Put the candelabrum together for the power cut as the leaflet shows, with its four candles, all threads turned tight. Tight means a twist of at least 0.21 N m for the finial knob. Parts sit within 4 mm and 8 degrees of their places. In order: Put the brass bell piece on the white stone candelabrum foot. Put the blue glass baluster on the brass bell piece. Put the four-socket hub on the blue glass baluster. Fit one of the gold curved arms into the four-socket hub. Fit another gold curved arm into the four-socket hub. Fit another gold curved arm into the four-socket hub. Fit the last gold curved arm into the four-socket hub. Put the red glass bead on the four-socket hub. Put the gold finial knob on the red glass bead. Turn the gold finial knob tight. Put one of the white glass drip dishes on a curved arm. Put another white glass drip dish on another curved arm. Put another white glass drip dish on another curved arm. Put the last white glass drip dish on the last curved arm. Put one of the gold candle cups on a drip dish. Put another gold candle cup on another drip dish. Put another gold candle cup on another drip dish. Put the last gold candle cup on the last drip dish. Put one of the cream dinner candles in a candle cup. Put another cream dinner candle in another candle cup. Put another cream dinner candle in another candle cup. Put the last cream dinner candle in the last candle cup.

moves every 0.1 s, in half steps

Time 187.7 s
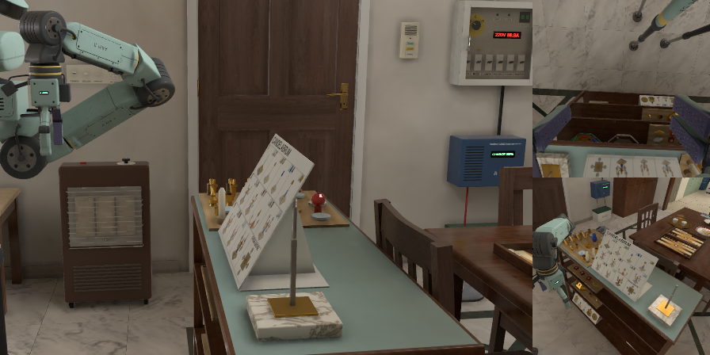C512 R387560590500600500479500598120e428530664

hold
B502498501
B506492502
B513484504
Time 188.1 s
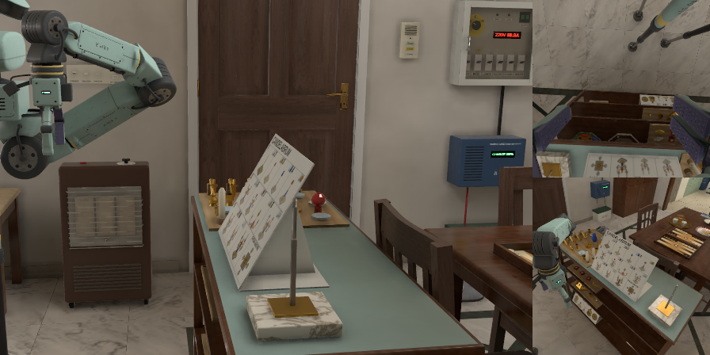C512 R389560589500600500479500598120e430530663

B519477506
B524472507
B528467508
B531463509
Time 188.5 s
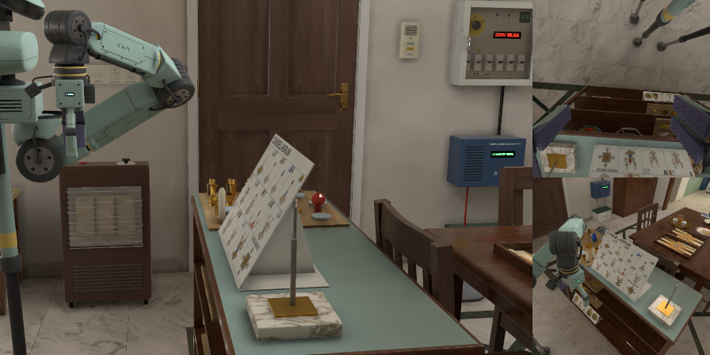C512 R404560580500600500477500597120e442530656

B533462510
B532463510
B530465509
B527467508
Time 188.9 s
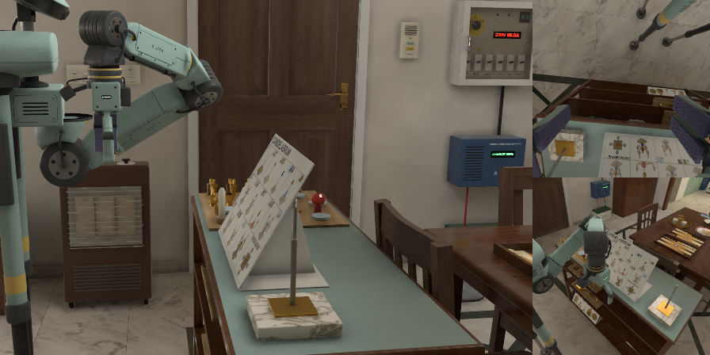C512 R423560570500600500474500597120e459530648

B522473507
B517479506
B511487504
B506494502
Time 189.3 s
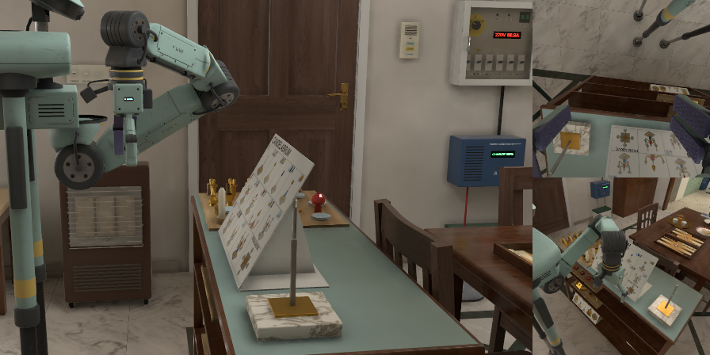C512 R433560566500600500472500596120e468530643

hold
hold
hold
hold
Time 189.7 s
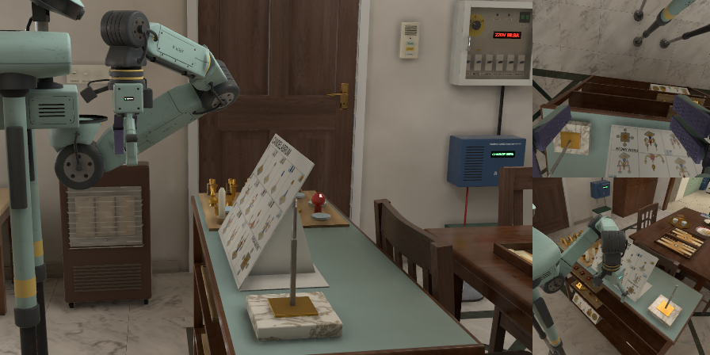C512 R433560566500600500472500596120e469530643

hold
hold
R520500519
R544500541
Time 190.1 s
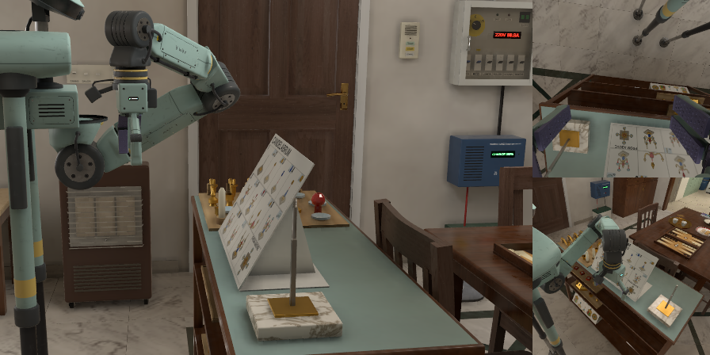C512 R436560569500600500472500596120e469531645

R566498562501500497500
R581498574501498493500e488522586
R586500581503498492500e474510597
R588500589505498491500e457496603
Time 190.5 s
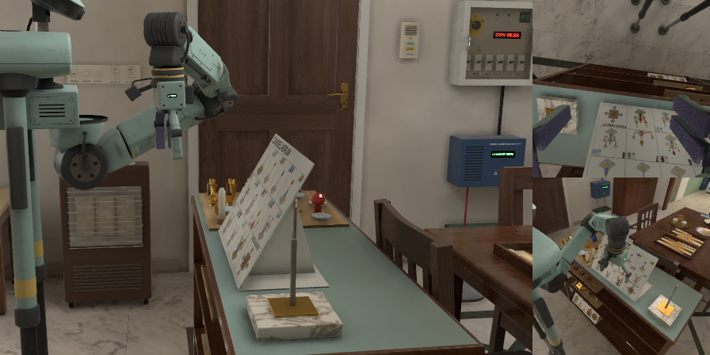C512 R454560585504600501471501596120e467536663

R580500592504498489500e439484603
R575500595505498487500e436490598
R571498601505498487500e431494591
R564498604505498488500e424494586
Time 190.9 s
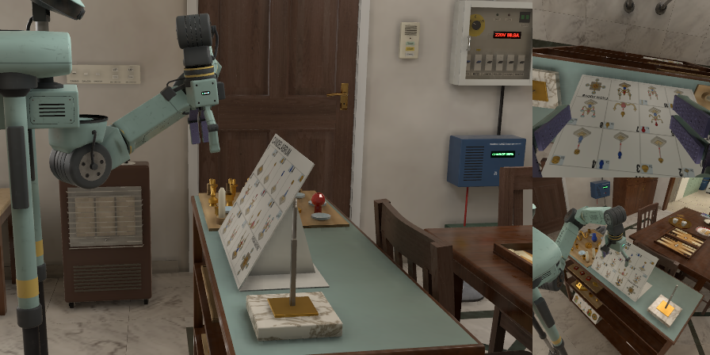C512 R470560607512599503470501595120e454535684

R559498612505498488500e419500581
R550498611505498487500e413498573
R543500617505498487500e405500571
R533500618505498488500e405502562
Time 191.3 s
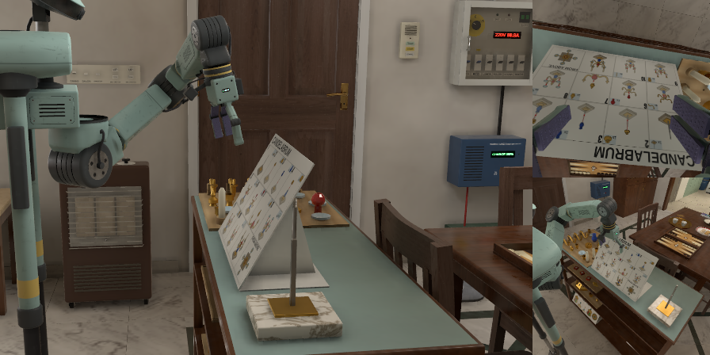C512 R479560629520598506469501595120e435536701

R524498617505498488500e406510554
R516498619505498488500e401512548
R502498623504498489500e396514542
R491494622503498492500e393514536
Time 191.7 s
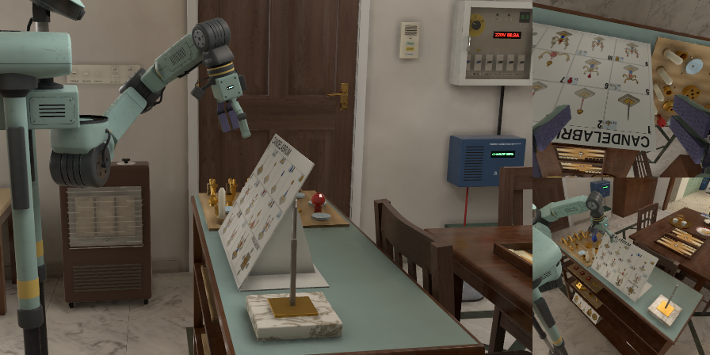C512 R482559659528596509468501595120e413539713

R475492614504498494500e392512526
R466492603504498494500e392510517
R466494577e422510509
R473494553
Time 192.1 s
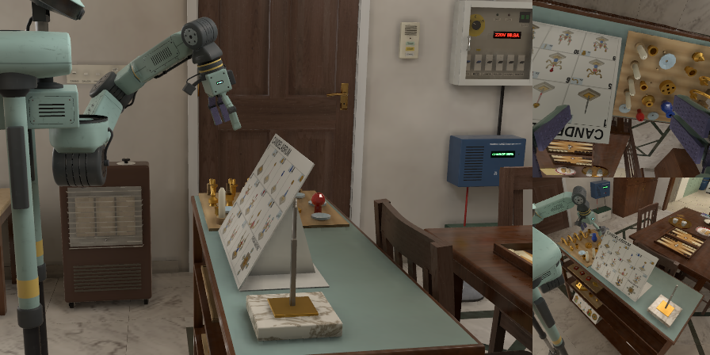C512 R475558679531595510467500595120e392542717

R486498527
hold
R500500500
hold
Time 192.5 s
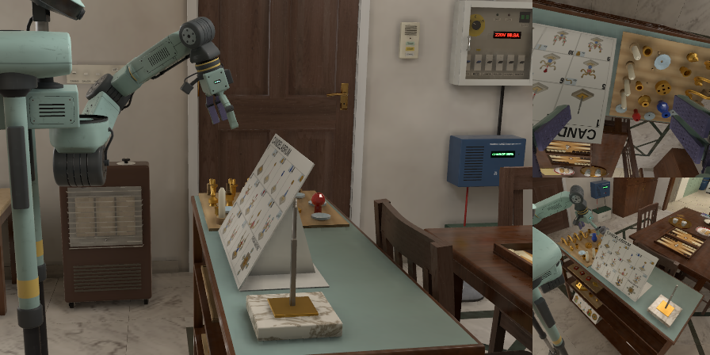C512 R474557681531595510467500595120e389543718

R501502502500500500460
R513514514500498500460e489492496
R527526529502498499460e484486494
R542538544501496497460e494504501
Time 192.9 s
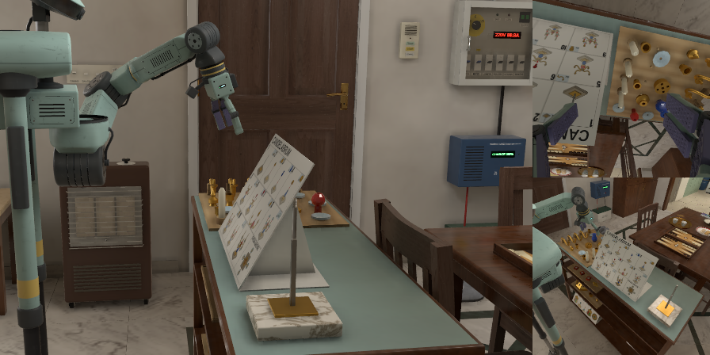C512 R478561685531594512466500594104e388542717

R550548558502494495460e504524509
R557554563503494492461e512532512
R559552562503494492500
R562554563503492492500
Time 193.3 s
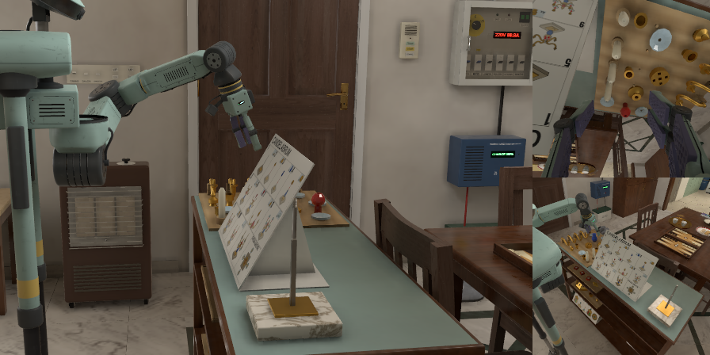C512 R491573699534593514462500592067e390547719

R562554559503492492500
R562554559505490491500
R562554554505492491500
R563554556505492491500
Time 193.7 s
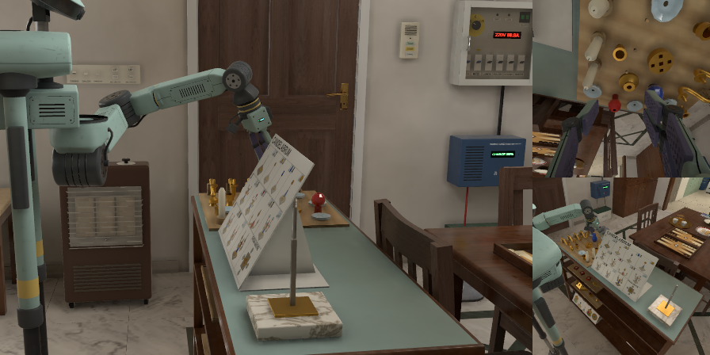C512 R505585712538591519456500590060e396554721

R563556556505492493500
R558558552504494494500
R553558545504496494500
R537552531502496495500
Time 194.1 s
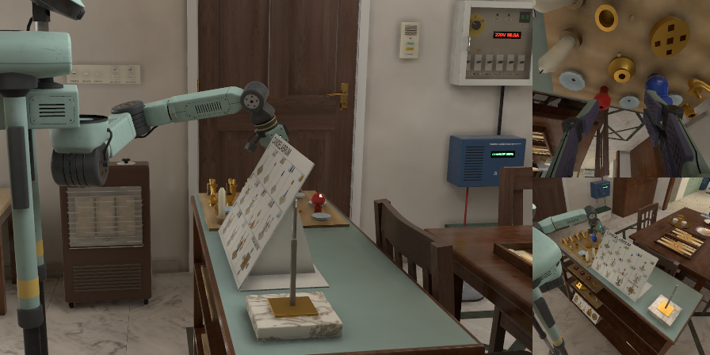C512 R517598722540589522452500588060e404560721

R518542514
R506522504
R503508501
hold
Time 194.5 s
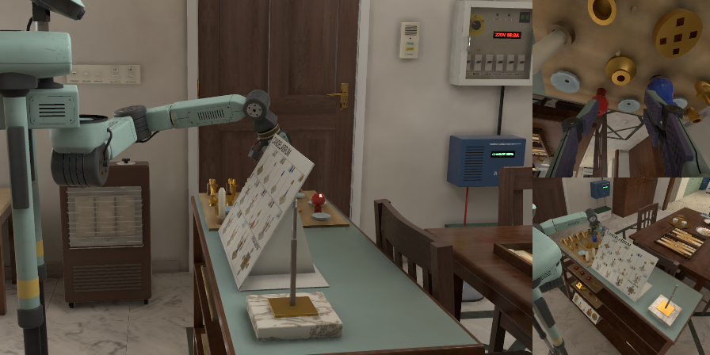C512 R518602724541588523452500588060e405563722

hold
R500520500500500500486
R499542498
R501558497
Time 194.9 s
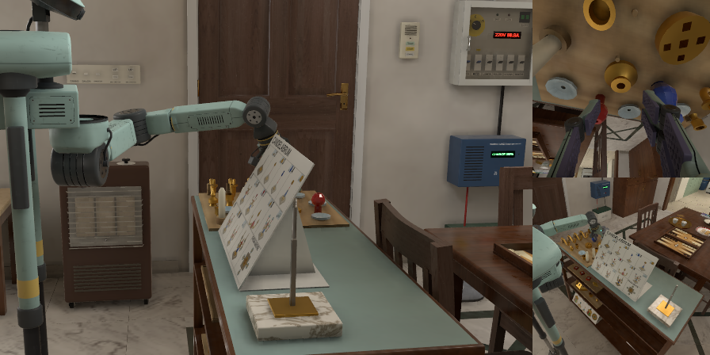C512 R518608723541588523452500587052e404566722

R502558499500502500500
R500548500
R498530501
R500512500
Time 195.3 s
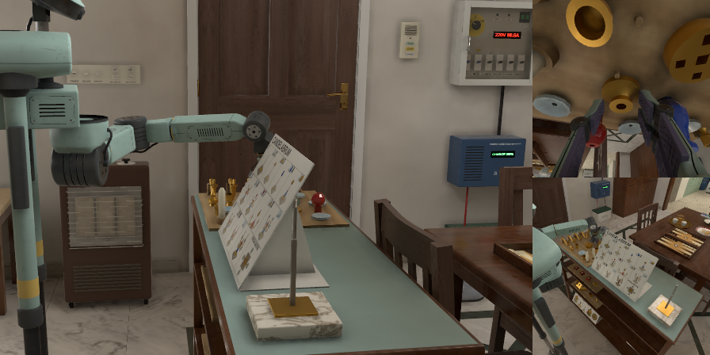C512 R518617723541588522452500588046e404570722

hold
hold
hold
R500500500500500500476
Re501508502
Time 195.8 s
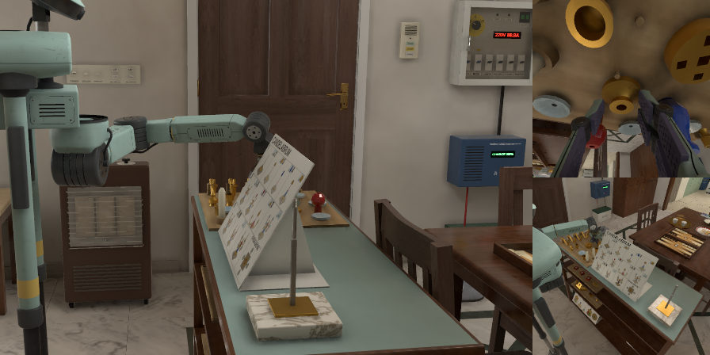C512 R518617723541588522452500588043e404571722

hold
hold
hold
hold
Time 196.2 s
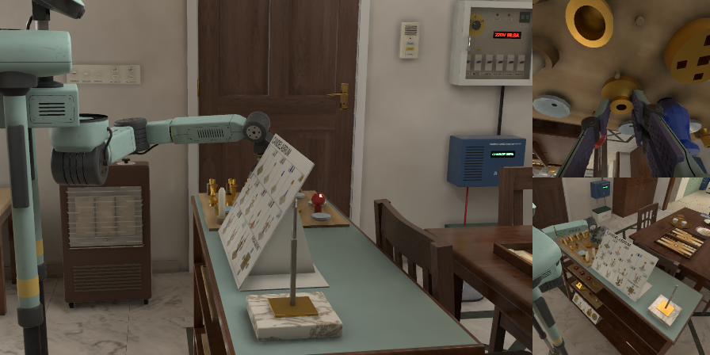C512 R518617723541588522452500588028e404572722

hold
R500500500500500500493
R497488499500500500504
R495464498
R487434491
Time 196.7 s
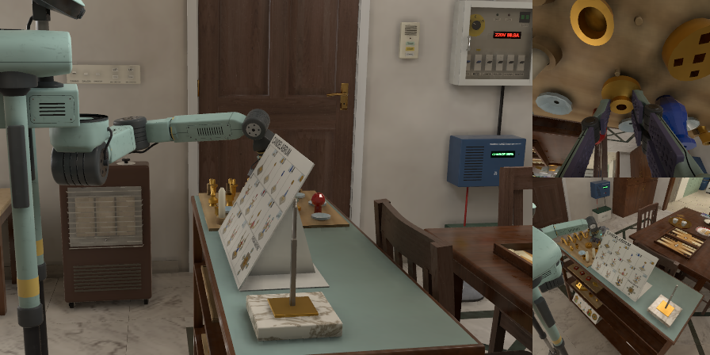C512 R518614723541588522452500588028e404570722

R471410481500502500500
R457400472500504500500
R451396464500506500500
R449400458500506500500e468456493
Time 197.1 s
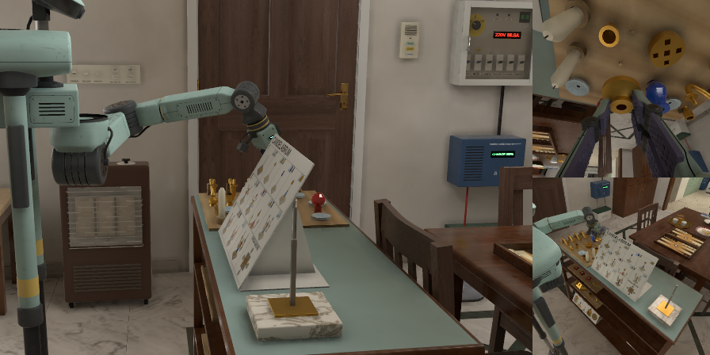C512 R509593717542588521455500589028e397559722

R447404455500506500500
R446406448500508500500
R444406440501510502500
R445410433499510503500
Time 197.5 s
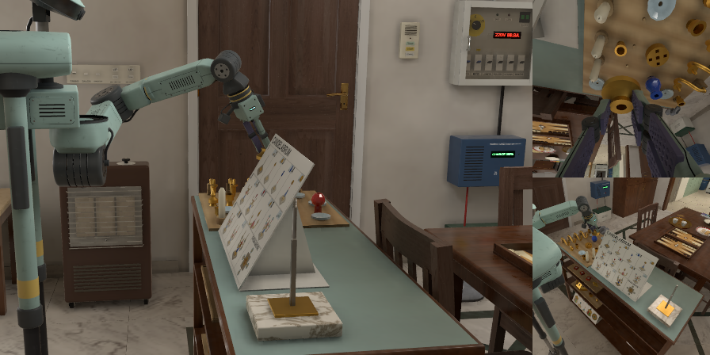C512 R498572706543588520460499592028e390550720

R451416426498510501500
R461424419500510500500
R471430408500510500500
R490448398498512501500
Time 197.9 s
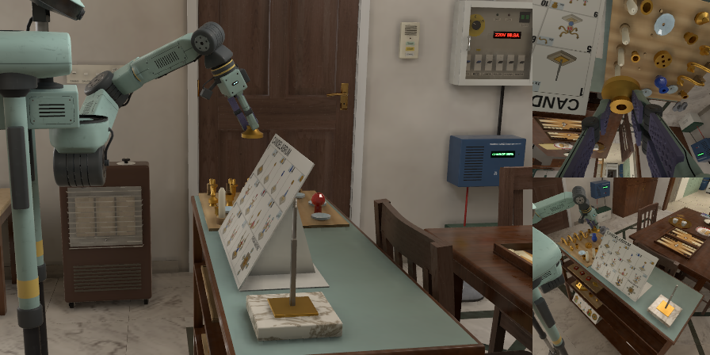C512 R489555688545588516467499594028e389540716

R513464385498512501500
R529482381500512500500e574464478
R534492381500512500500e593484481
R530498383497514499500e591488478
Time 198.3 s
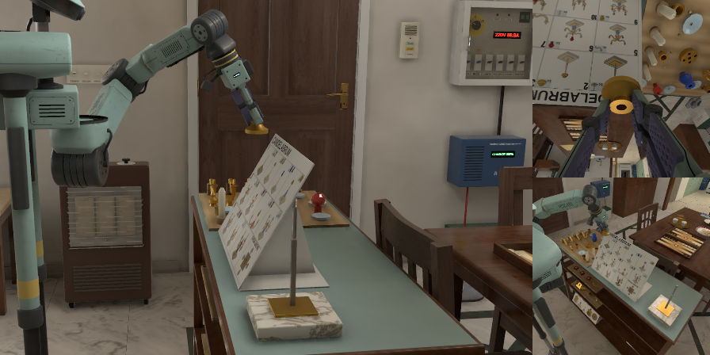C512 R493550663545588513475499597028e404532711

R524500380497514499500e598494472
R516500381500512500500e593490463
R512500378500512500500e592488455
R509498376499512498500e595490447
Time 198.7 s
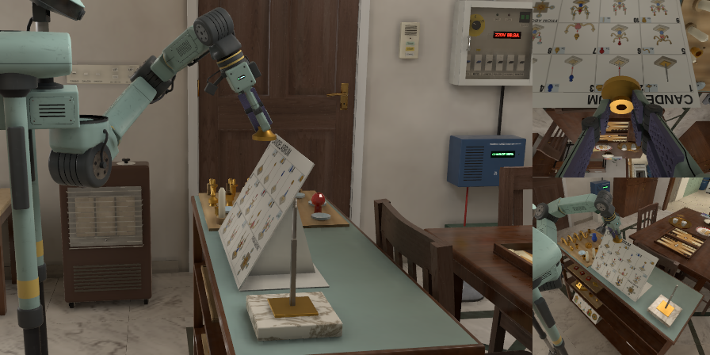C512 R497550636546588508485499599028e425530703

R507498381499512498500e592496442
R505498382498512501500e590496434
R506498379498512501500e578488427
R505500378499512498500e581496416
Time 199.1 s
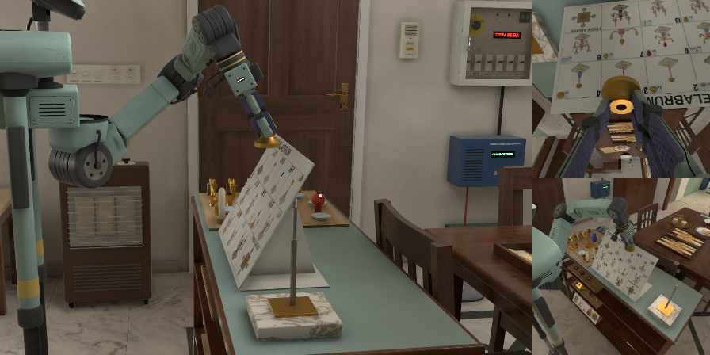C512 R499550609546589503494500600028e445527688

R506500379499510498500e571496412
R509502378499510498500e571504403
R510502379499510498500e565508400
R513504380499510498500e549500399
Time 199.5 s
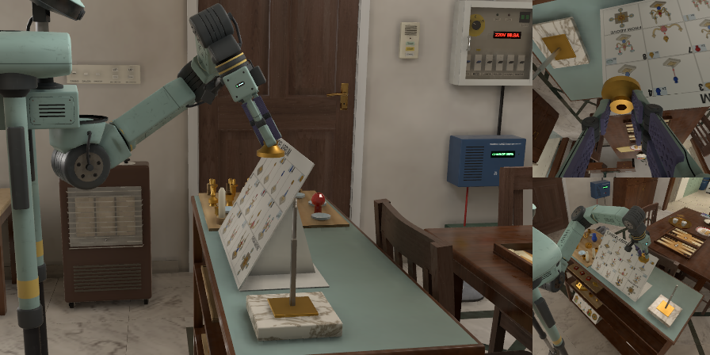C512 R500551583547588500501499600028e460528667

R519506379499508498500e537494398
R523508382497506499500e541516393
R525510381497506499500e535522389
R527516382499506498500e521514392
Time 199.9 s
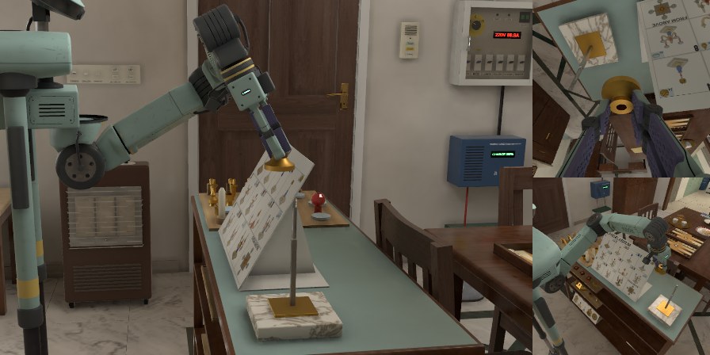C512 R505553556546589498506500600028e469530642

R526518389499504498500e508508398
R522520409
R520522435499502498500
R512518465
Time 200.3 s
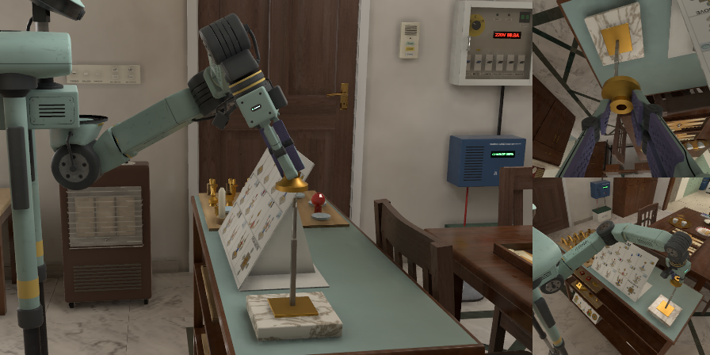C512 R509557536546589497508499600028e470532623

hold
R503500501
hold
hold
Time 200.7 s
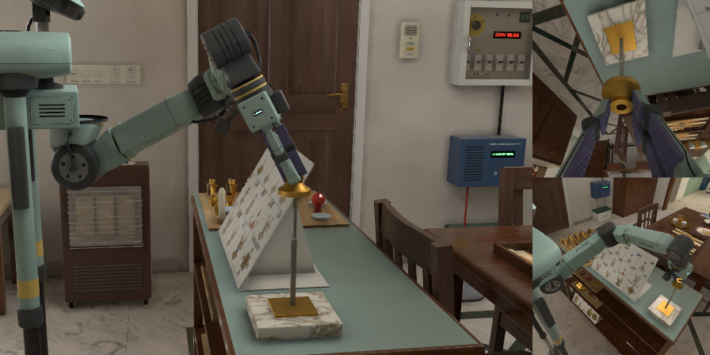C512 R510558535547588497508500600028e470532622

hold
R501520502
R501540502
R503554501
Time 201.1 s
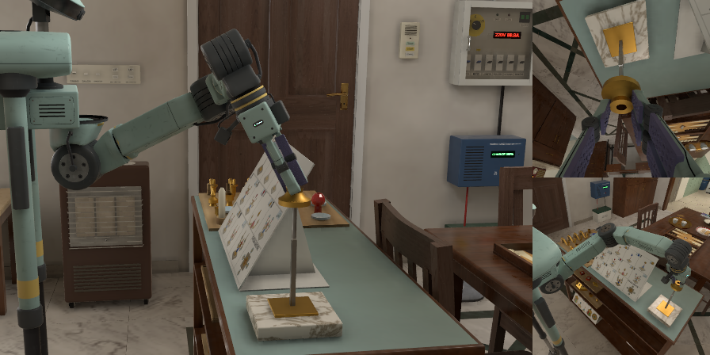C512 R510564535547588497508499600028e471534623

R500556500
R500556500498500501500
R500556500
R500556500
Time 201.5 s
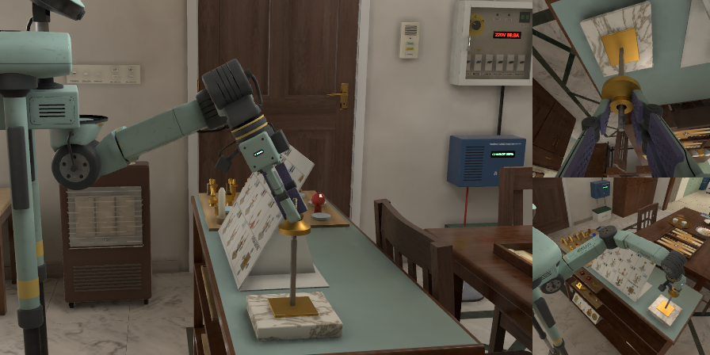C512 R510577535547588496508500600028e474539625

R498558501
R498558501e512532507
R500558500
R500556500
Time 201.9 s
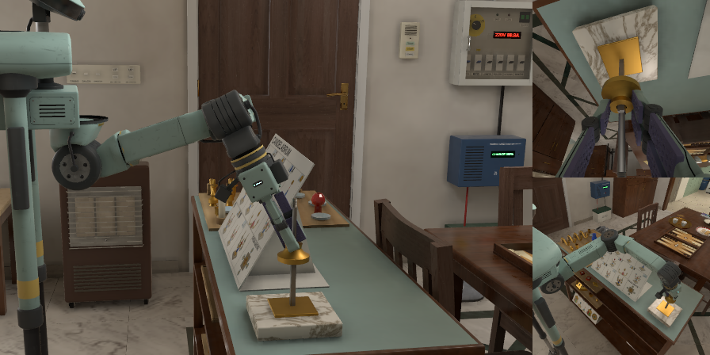C512 R510590535547588496508500600028e476546627

R501556502
R498558501
R500558500
R500556500
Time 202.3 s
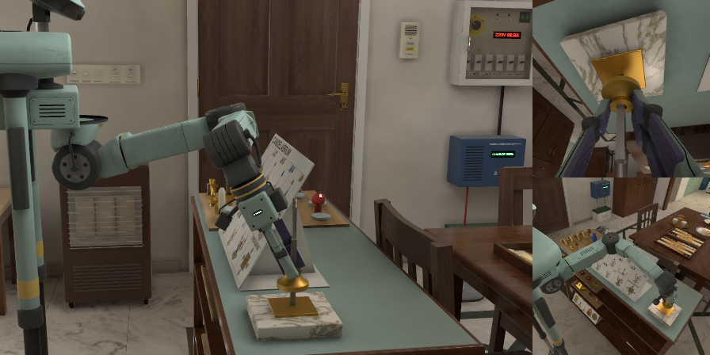C512 R510603535547588496508500600028e478551627

R500550500
R498538501
R497524499
R500508500
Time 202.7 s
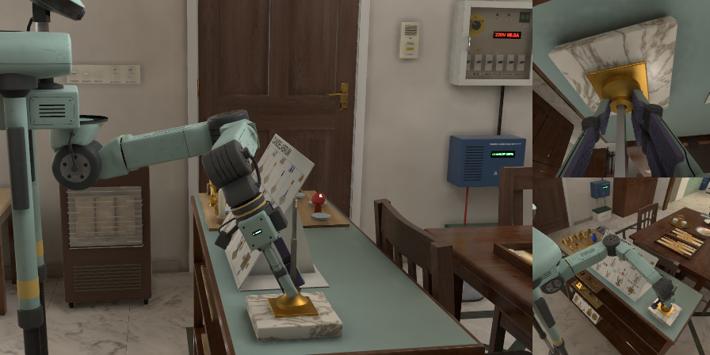C512 R510611535547588496508500600028e479555628

R500502500
hold
hold
R500500500500500500524
hold
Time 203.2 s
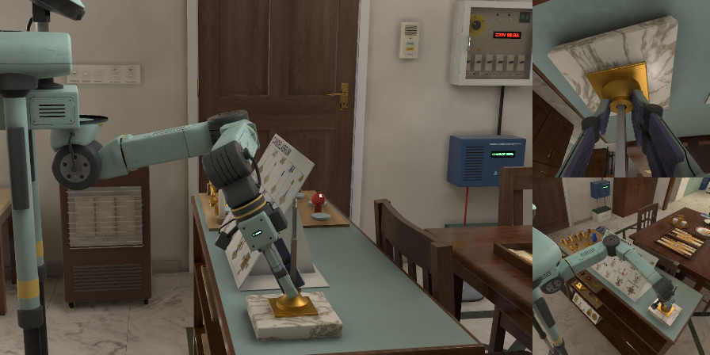C512 R510611535547588496508500600030e479555628

hold
hold
hold
hold
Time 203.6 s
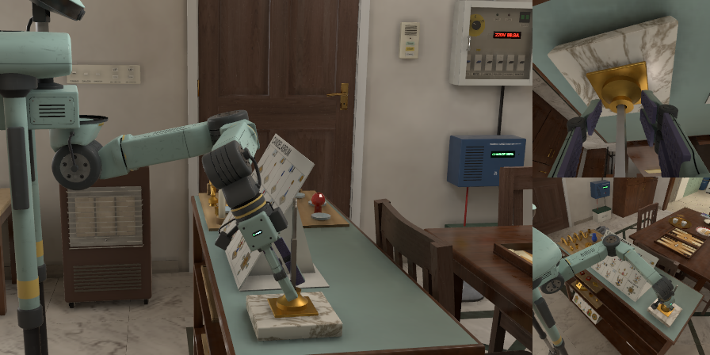C512 R510611535547588496508500600052e479555628

R498496501
R487476502
R477456502
R470444508e495476507
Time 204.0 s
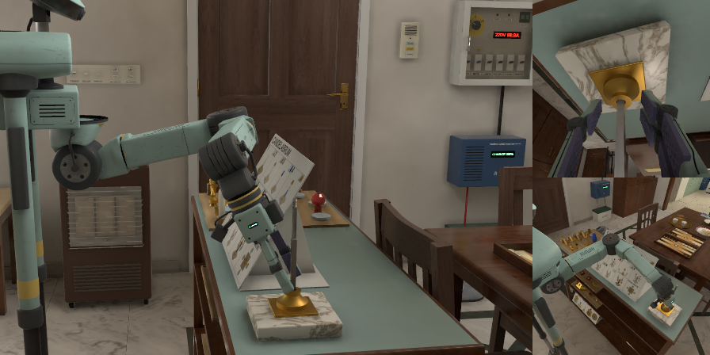C512 R508606535547588496508500600052e478552628

R468444518
R469440542500498500500
R466440568500496500500
R467440587501494502500
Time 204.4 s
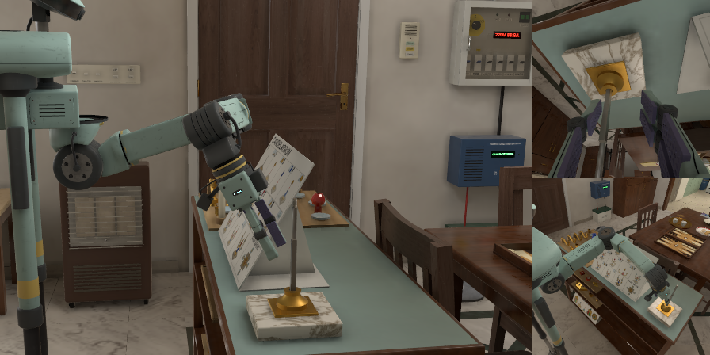C512 R500593544547588496507501600052e476546636

R470440599501490502500
R474444606501488502500e478478587
R478450611502488504500e473486591
R485458616502488504500e468490594
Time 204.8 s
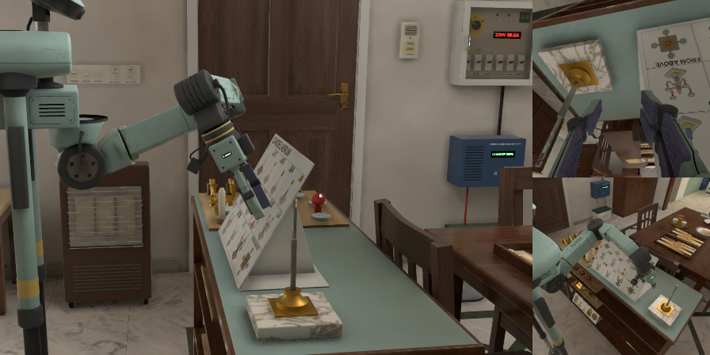C512 R494580566547589499500501600052e471541656

R491464618502486504500e462496596
R498470619502486504500e459504593
R505476620502484504500e454510593
R508478623501484502500
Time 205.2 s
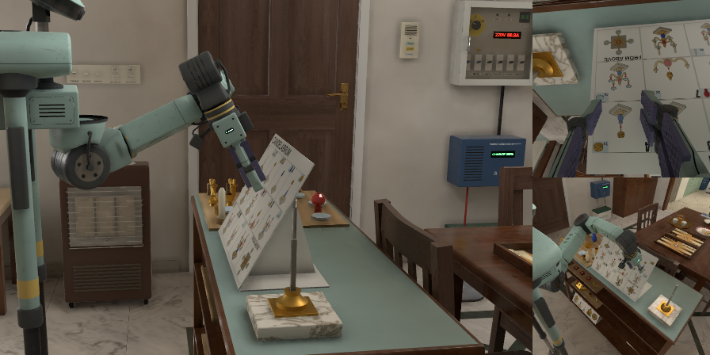C512 R493574589545589503491501600052e462541677

R508478623501484502500e427490591
R508478621502482504500e420486583
R503478621502482504500
R501478622502482504500e414494571
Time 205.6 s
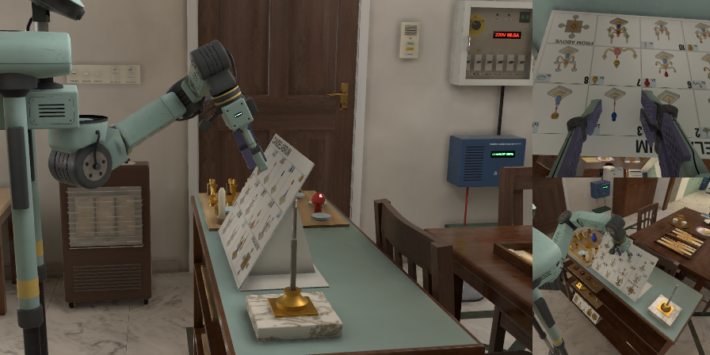C512 R495569616543590509479500598052e446542696

R499478621501482502500e408488562
R492478622501482502500e412500556
R489482619499482503500e403494547
R486486618499482503500e404496540
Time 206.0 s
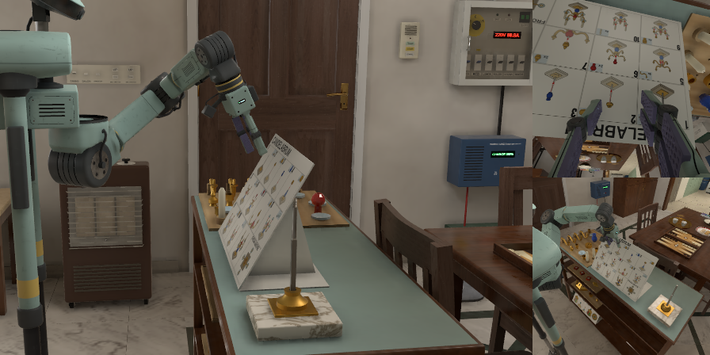C512 R494564645539591514465500594052e426540709

R479486621501482502500
R476492620501484502500e408506529
R478496620499482503500e406498521
R482498618499482503500e424510517
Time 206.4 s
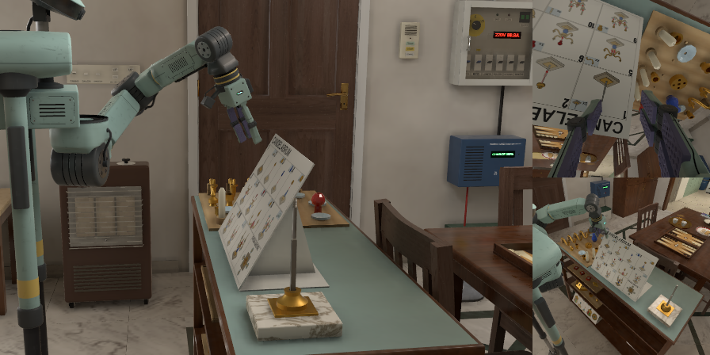C512 R489562672536592518453501588052e405542716

R489504619501484502500e440518514
R505516620501484502500e444502505
R520526615501486502500e465500501
R535536610501486502500
